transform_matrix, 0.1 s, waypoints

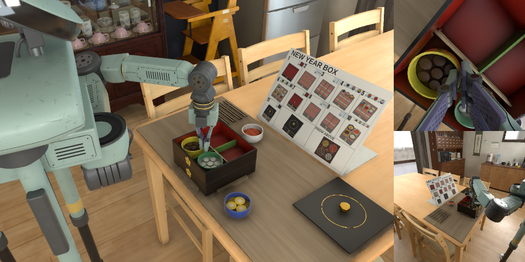R 535 148 817, 0 0 -100, 85 -52 0, 3. Base. Camera 241 -670 1523, 25 76 -60, 94 -34 -3
matrix: 0.524 0.852 -0.002 0.535 0.852 -0.524 0.003 0.148 0.002 -0.004 -1.000 0.817; gripper: 0.003
base: 0.000 0.000 0.000

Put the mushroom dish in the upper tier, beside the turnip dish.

matrix: 0.523 0.852 -0.001 0.535 0.852 -0.523 0.001 0.148 0.000 -0.002 -1.000 0.818; gripper: 0.009
